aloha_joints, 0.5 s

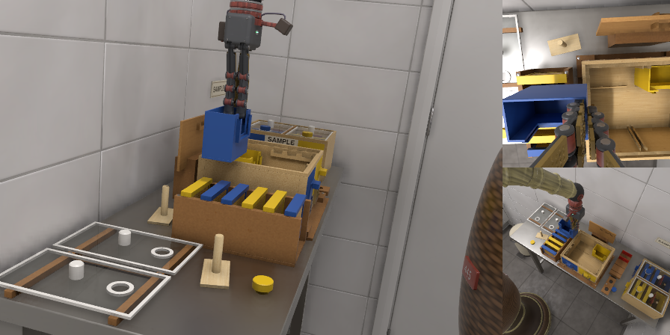R joints 26 34 11 89 0 46 -20, 613 -276 231, 0 0 -100, -11 -99 0, 2. Torso joints 385. Base. Camera 444 682 349, 13 -96 -24, -98 -15 11
[0.446, 0.588, 0.191, 1.551, 0.005, 0.811, -0.341, 0.02, 0.385, 0.000, 0.000, 0.000]

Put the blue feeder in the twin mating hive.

[0.579, 0.729, 0.146, 1.354, -0.001, 0.908, -0.469, 0.00, 0.385, 0.000, 0.000, 0.000]
